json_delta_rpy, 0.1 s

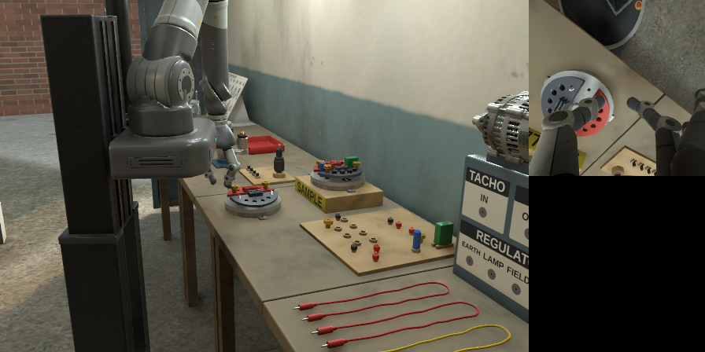R 151 389 891, 1 -1 -100, -77 63 -1, 38, tips 0 -33 177, 30 124 157, 0 28 178, -30 125 157. Base. Camera 256 -1108 1353, 2 96 -29, 100 -3 -1

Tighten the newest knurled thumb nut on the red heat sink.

{"arm": {"position": {"x": 8.3, "y": 6.9, "z": -0.7}, "rotation": {"roll": -0.1, "pitch": 0.4, "yaw": 1.4}, "grip": 0.23, "thumb": {"thumb_x": 0.0, "thumb_y": 1.6, "thumb_z": 0.1}}}
